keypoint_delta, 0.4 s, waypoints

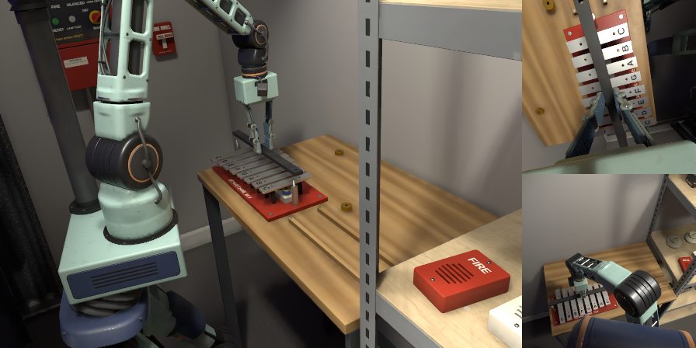R -41 455 1120, 1 100 0, -89 1 -46, 21. Base. Camera 577, -4 44 90, 99 10 0

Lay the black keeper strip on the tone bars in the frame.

R495509503491500496505500503
